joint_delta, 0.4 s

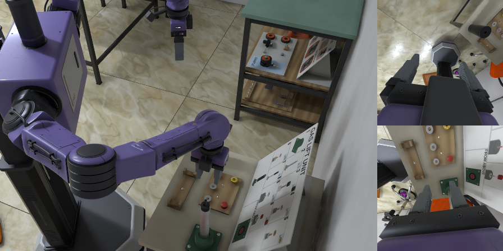R joints 117 50 53 100 80 86 -46, 516 -257 195, -1 -1 -100, 90 -44 0, 43. L joints 162 18 26 109 -6 -75 55, 449 163 351, 0 0 -100, 0 -100 0, 94. Torso joints 750. Base. Camera 429 -909 1106, 3 68 -73, 100 -6 -1

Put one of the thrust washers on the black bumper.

R355426505443481363597500 B500500500
